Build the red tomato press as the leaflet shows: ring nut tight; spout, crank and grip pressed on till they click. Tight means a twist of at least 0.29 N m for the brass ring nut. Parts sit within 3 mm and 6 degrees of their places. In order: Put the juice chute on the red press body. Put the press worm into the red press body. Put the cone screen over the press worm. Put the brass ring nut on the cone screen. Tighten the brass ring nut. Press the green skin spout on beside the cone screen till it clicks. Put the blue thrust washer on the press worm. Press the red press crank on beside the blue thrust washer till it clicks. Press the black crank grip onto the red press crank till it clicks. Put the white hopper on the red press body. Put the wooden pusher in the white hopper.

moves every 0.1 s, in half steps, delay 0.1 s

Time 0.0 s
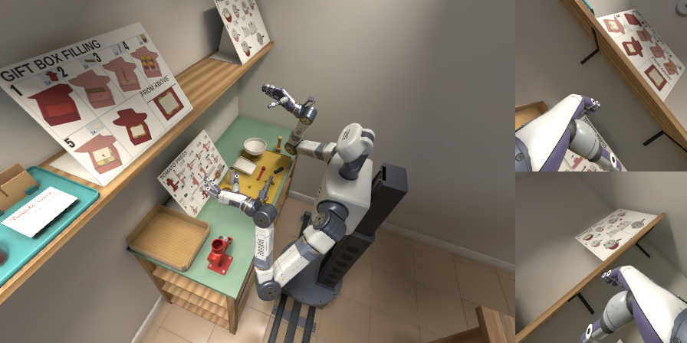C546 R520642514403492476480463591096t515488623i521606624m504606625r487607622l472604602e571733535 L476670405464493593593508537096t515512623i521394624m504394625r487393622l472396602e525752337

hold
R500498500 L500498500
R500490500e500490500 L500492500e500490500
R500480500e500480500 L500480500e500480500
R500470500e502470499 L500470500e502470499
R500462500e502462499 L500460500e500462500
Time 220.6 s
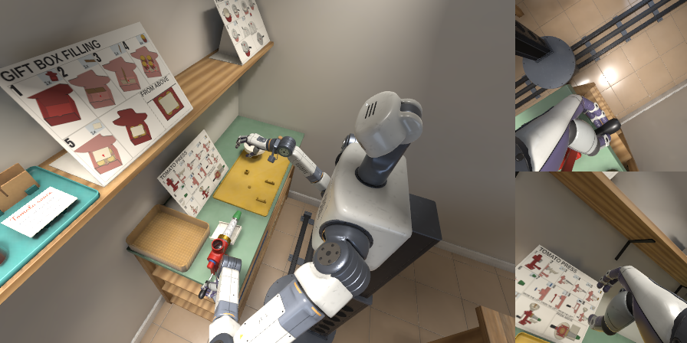C546 R494690469443579522428439534051t515514624i523580625m506580625r490540566l479539560e603715432 L464763333421560512444421526016t515469624i524438625m506438625r490458556l478458551e494677267

L503500512m499506498r500499500
L503500512
L503500510
L504500509
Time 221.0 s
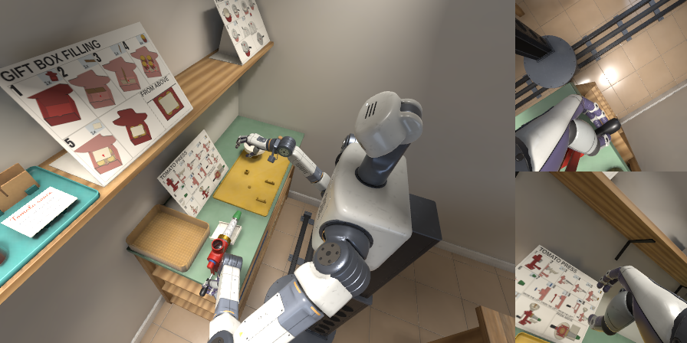C546 R494690468443579522428439534051t515514624i523580625m506580625r490540566l479539560e603715432 L465763335421560512444421526016t515469624i524438625m506438625r490457556l478458551e493678268

L504500509
L503500507
hold
hold
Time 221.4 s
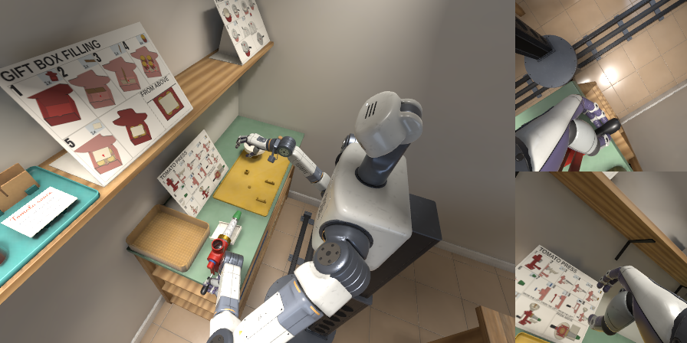C546 R494690468443579522428439534051t515514624i523580625m506580625r490540566l479539560e603715432 L465763336421560512444421526016t515469624i524438625m506438625r490457556l478458551e493679269

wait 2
L503500505t502475490i498514495m500511496
L503500512t503468486i497517493m500514494
L506500517e492502515
L505500515t503468486i497518493m499515494
L505500515
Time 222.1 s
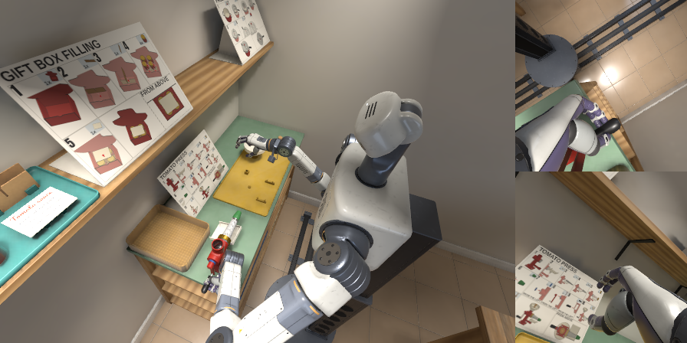C546 R494690468443579522428439534051t515514624i523580625m506580625r490540566l479539560e603715432 L466763339421560512444421526014t515468624i523438625m506439625r490457556l478458551e492679271

L505500515
L505500515
L505500515
L505500520
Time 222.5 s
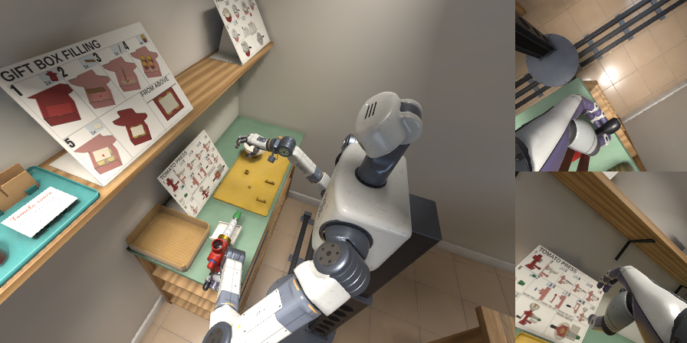C546 R494690468443579522428439534051t515514624i523580625m506580625r490540566l479539560e603715432 L467763341421560512444421526014t516468624i523438625m505439626r490457556l478458551e492680273

L507500523
L511498528
L512498530
L511498528t499468486m500514493
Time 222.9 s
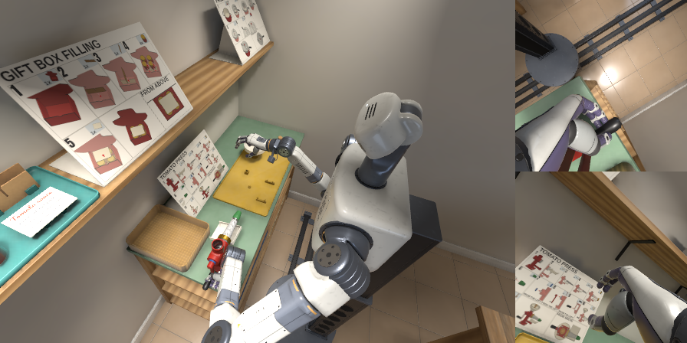C546 R494690468443579522428439533051t515514624i523580625m506580625r490540566l479539560e603715432 L467763342421560510444421526014t519468624i523439625m506439626r490457556l478458551e491681275

L509498524t500468486i498517494m499516492
L507498514
L502498504
L499498494
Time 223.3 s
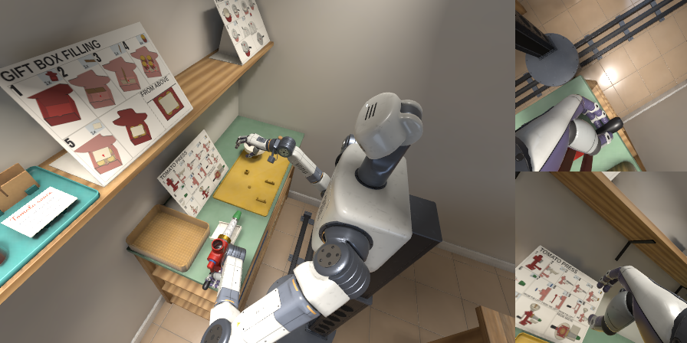C546 R494690468443579522428439533051t515514624i523580625m506580625r490540566l479539560e603715432 L467763342421560511444422526013t520468624i525439625m505440625r490457556l478458551e491681275

L496498487
L497500488
hold
Lt502467485m501515492
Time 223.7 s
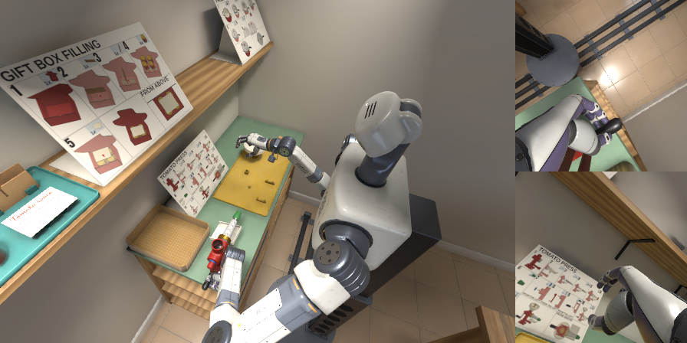C546 R494690469443579522428439534051t515514624i523580625m506580625r490540566l479539560e603715432 L467763341421560512444421526013t518468624i524439625m504440625r490457556l478458551e492680273

hold
hold
L499500498500500500500
hold
hold
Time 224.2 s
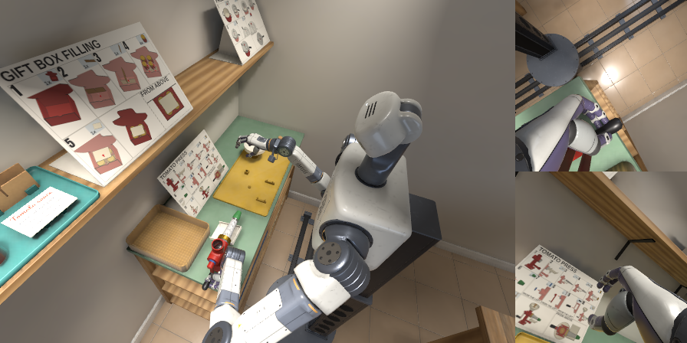C546 R494690469443579522428439534051t515514624i523580625m506580625r490540566l479539560e603715432 L467763341421561513444421526013t518468624i524439625m506440625r490457556l478458551e492680273

hold
L500500500
Lt503467485
hold
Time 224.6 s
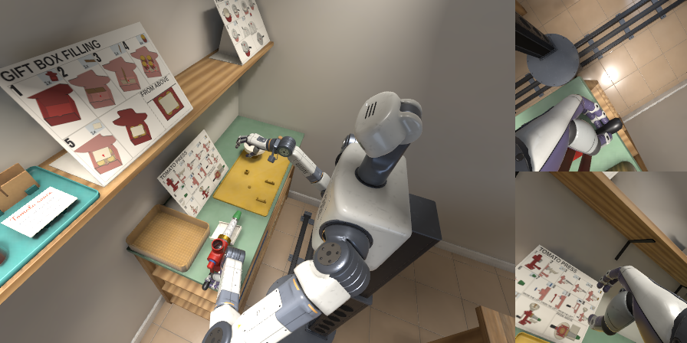C546 R494690469443579522428439534051t515514624i523580625m506580625r490540566l479539560e603715432 L467763342421561513444421526013t519468624i525439625m506440625r490457556l478458551e492680273

hold
Rt500507500i500493500m500493500 Lt502476491i497512496m499510495
Rt501505500i500497500m500498500 Lt500493498i499503499m500503499
Rt502519497i499491499m500491498r500500498l500500498 Lt500501500i500499500m500499500
Rt500504500i500495500m500495500r500500501l500501500 Lt500503500i501497500m500497500
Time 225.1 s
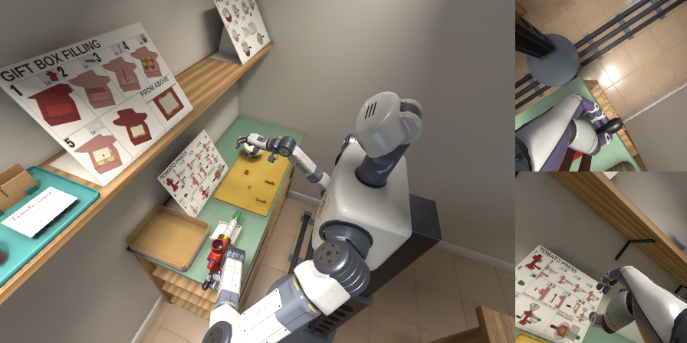C546 R494690469443579522428439534039t515521624i523575625m506576625r490540566l479539559e603715432 L467763342421561512444421526016t519470625i524438626m506439626r490457556l478458551e492680273

Rt500502500r500500501l500501500 Lt500505500i501495500m500495500
Ri501500500m500500501r500500501l500500501 Lt498514499i500485499m500485499r500502504l500501501
Rt501514497i500493498m500494498r500501498l500500499 Lt497512500i499487500m500487500r500501504l501502505
Rt500499500i500499500m501500500r499500500l500499500 Lt497507500i499492500m500491500r500502507l500502504
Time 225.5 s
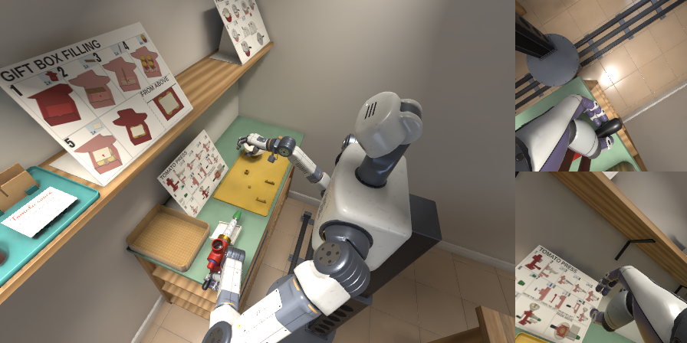C546 R494690468443579522428439534029t515526624i524570625m506570625r490540566l479539559e603715432 L467763341421560512444421526039t517481624i525426625m506427625r490459559l478460552e492680273

Rt500509498i499494499m500495499r500500499l500500499 Lm500498500
Rt499493502i500502501m500501501r500500501l500500501 Lr500501505l501501505
R503502505501500497500 L504498498r500500502
R510514526505502491500m500502501 L516488492r500500502
